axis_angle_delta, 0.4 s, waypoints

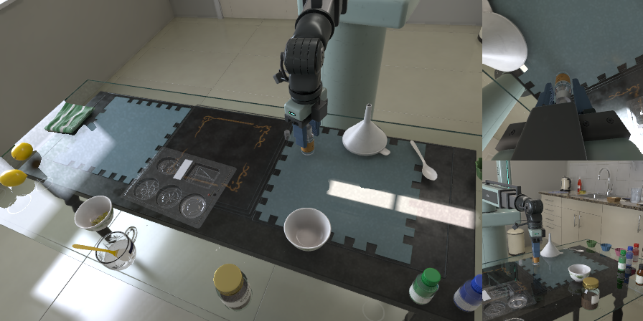R 631 146 55, 0 0 -100, 98 -19 0, 39. Camera 1136 413 628, -47 -48 -74, -55 82 -18

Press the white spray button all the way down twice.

position: 0.0 0.0 0.3; gripper: 4.4
